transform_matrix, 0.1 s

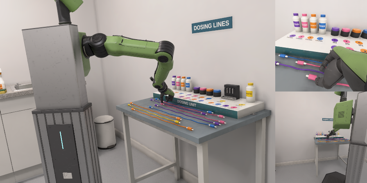R 413 -464 832, 41 31 -86, 57 -82 -2, 11, tips 15 28 124, 15 65 126, 6 43 74, -10 40 66. Base. Camera -1126 -566 1220, 96 18 -19, 16 -98 -9
matrix: 0.708 0.573 0.413 0.413 0.485 -0.820 0.306 -0.464 0.514 -0.016 -0.858 0.832; gripper: 0.011; thumb: 0.015 0.028 0.124; index: 0.015 0.065 0.126; middle: 0.006 0.043 0.074; ring: -0.010 0.040 0.066
base: 0.000 0.000 0.000

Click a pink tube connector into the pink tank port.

matrix: 0.657 0.612 0.440 0.417 0.501 -0.791 0.352 -0.456 0.563 -0.011 -0.826 0.823; index: 0.015 0.066 0.125
